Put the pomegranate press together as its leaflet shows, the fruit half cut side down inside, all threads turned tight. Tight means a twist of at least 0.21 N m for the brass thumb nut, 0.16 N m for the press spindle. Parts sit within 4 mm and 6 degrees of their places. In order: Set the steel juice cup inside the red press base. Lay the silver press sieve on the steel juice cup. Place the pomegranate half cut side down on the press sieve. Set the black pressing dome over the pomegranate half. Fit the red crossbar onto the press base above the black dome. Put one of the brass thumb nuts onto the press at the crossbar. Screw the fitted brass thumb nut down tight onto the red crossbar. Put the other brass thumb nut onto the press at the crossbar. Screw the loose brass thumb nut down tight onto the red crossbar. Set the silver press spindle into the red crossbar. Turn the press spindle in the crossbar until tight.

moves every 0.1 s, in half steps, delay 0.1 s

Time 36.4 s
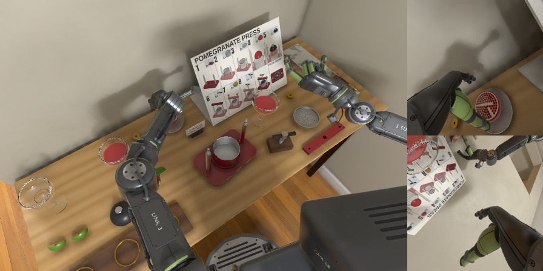C560 R571641401491483598401490490096t515488623i523606624m506606625r490540566l478539560e662644314 L451705400494599509557510419096t515512623i524394624m506393625r490460566l478461559e450643301

R521528507473510526500e500498500
R517520504481508521500e500500500
R512514502486506514500e498498502
R506508499491504507500
hold
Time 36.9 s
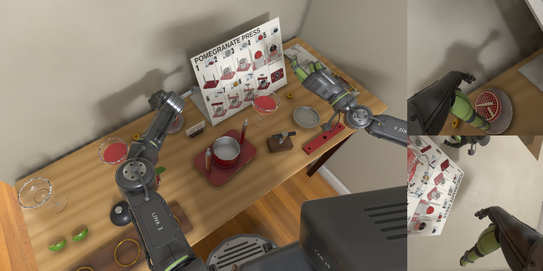C560 R577649403501505600406466503096t515488623i523606624m506606625r490540566l478539560e662643314 L451705400494599509557510419096t515512623i524394624m506393625r490460566l478461559e450643301

hold
hold
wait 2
R497494496
R497494494
R497494494
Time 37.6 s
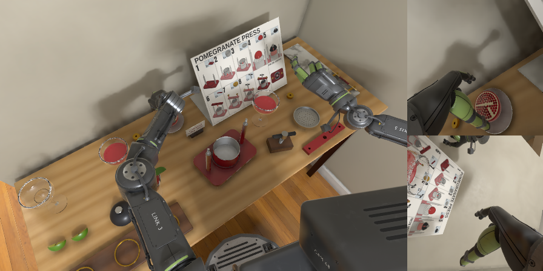C560 R577649403502507600406466504096t515488623i523606624m506606625r490540566l478539560e662643314 L451705400494599509557510419096t515512623i524394624m506393625r490460566l478461559e450643301

hold
hold
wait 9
R501510494495504507500t500508501i500489501m500492500
R507524491488510514500t500512501i500485501m500488500
R508532489482514519500t500513501i501487500m500488500
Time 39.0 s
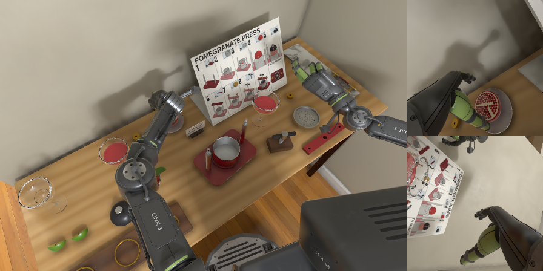C560 R578651403504510599408463507093t515492624i523599626m506602625r490540566l478539560e662643314 L451705400494599509557510419096t515512623i524394624m506393625r490460566l478461559e450643301

R508536489481516521500t500512500i501489500m500488500
R510542486477518523500t500513500i500488500m500488500
R514544486475518526500t500513500i500487500m500488500
R514546486476520528500t500512500i500488500m500488500
R514548488476520528500t500511500i500488500m501488500
